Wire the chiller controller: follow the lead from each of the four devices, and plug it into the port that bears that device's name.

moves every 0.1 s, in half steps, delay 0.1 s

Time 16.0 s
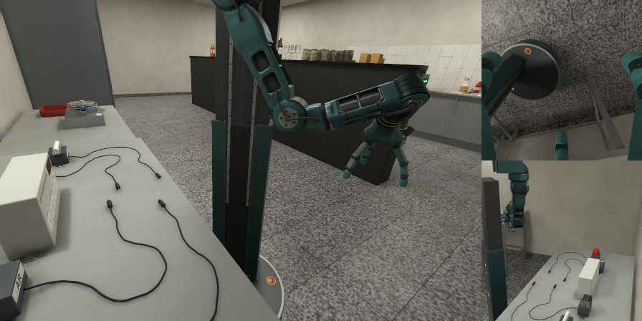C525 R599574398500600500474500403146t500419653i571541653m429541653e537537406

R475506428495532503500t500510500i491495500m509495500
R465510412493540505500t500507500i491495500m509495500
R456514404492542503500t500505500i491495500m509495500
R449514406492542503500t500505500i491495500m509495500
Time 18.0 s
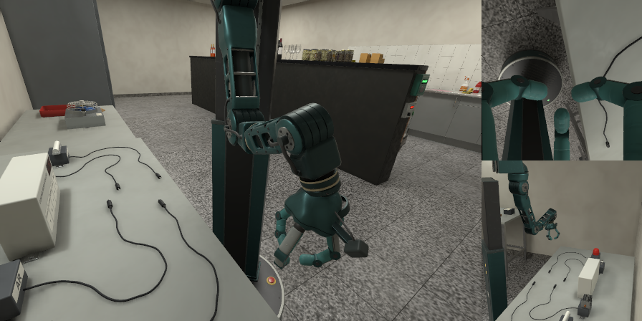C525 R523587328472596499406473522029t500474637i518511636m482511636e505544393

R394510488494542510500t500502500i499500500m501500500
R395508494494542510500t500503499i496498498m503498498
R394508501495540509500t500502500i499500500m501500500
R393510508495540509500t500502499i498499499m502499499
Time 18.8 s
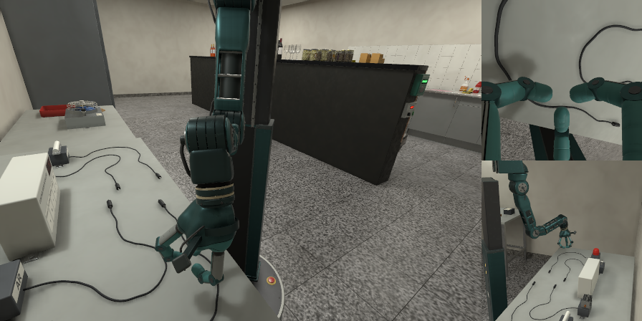C525 R477591329464592513441467574023t500479637i517510636m483510636e494546398

R399508538497540510500
R401506545497540510500
R405506550497540513500
R408506555497540513500
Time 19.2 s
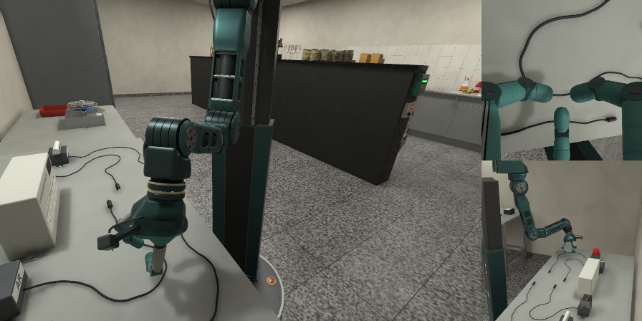C525 R455593338463590521468466589023t500480636i517510637m483510637e490547403

R410504559498540511500
R413504568498540511500
R418506572497538513500
R422504576497538513500
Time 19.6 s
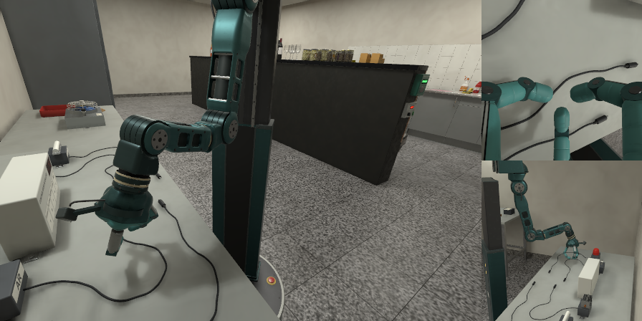C525 R434594353463588531502467594023t500480636i517510637m483510637e487548409

R425504581500538513500
R432504586500538513500
R439506587500536513500
R450504581500534513500
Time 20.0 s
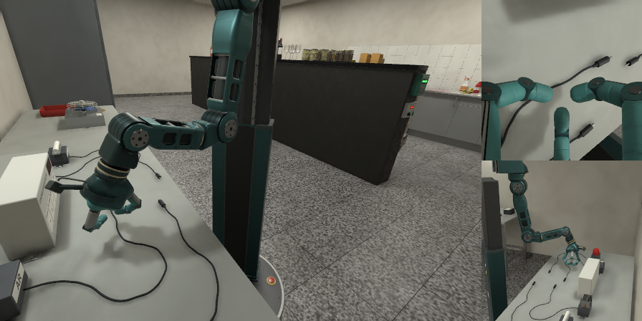C525 R421595369466585539528469591023t500480636i517510637m483510637e487548412

R460504571501528511500
R472506555502520507500
R480508538502512504500
R490504521500506503500
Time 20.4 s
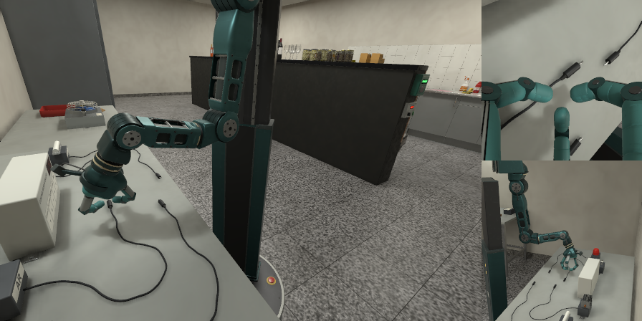C525 R412596384469583546547471584023t500480636i517510637m483510637e488549416

hold
hold
hold
hold
R493506508
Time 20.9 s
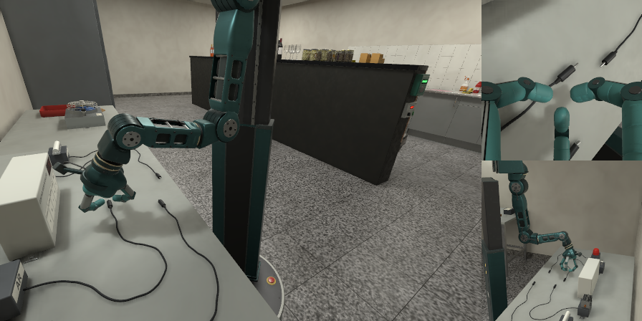C525 R412596385468583546548472583023t500480636i517510637m483510637e488549416

R487512515500502500500
R486520520
R486524520502502501500
R489528516
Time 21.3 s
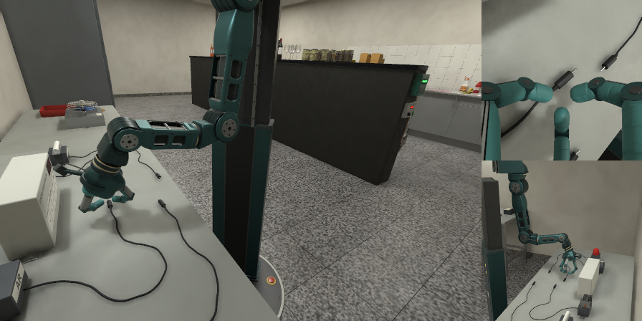C525 R410599388469583547549472583023t500480636i517510637m483510637e488549417

R492528512
R495524506
R499522504
R499518502
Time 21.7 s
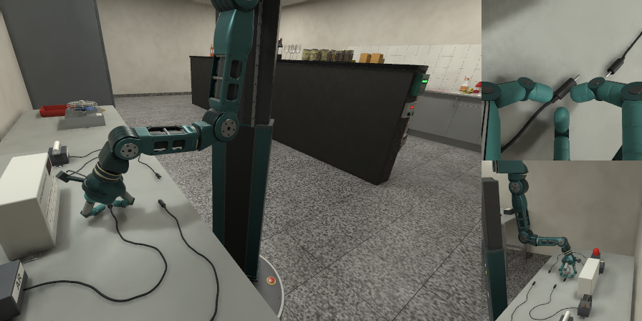C525 R408605390469582547549471582023t500480636i517510637m483510637e487549417

R499514502
R499508502
hold
hold
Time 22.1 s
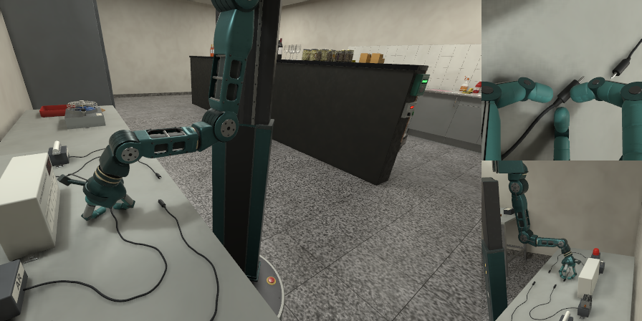C525 R408607390469583547549472582023t500480636i517510637m483510636e487549417

R500506500
R500508500t500503500i497498500m502499500
Rt500505500i495497500m504498500
hold
Rt500504501i495497500m504498501
Rt500503501i495497500m503498501
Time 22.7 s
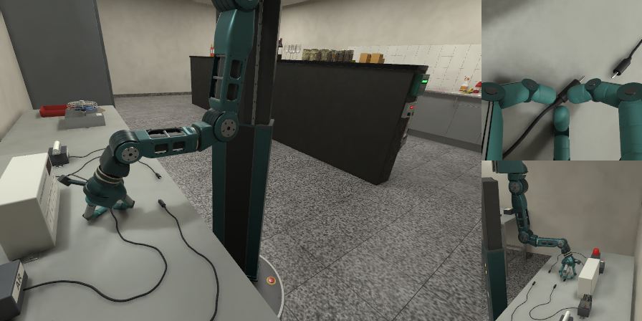C525 R408607390469583547549472582014t500485636i513507637m486508636e487549417

Rt500504501i499500500m504498501
Rt500504500m502499500
Rt500505500m500500499
Rt500505500m499501500
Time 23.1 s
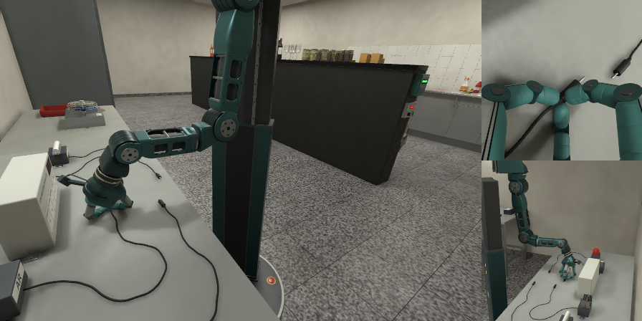C525 R408607390469583547549472582009t500489637i512507637m489507637e487549417

Rt500500499i499500500m501500500
Rt500502497i496498497m504497497
Ri495497497m506497497
hold
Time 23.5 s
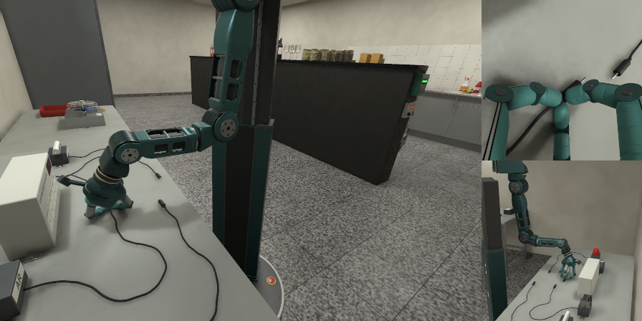C525 R408607390469583547549471582008t500490636i512507636m488507636e487549417

R499498502t500503498
R499490502t500504497m506497496
R499480502t500505496m506496495
R500472500t500505497i498499499m506497496
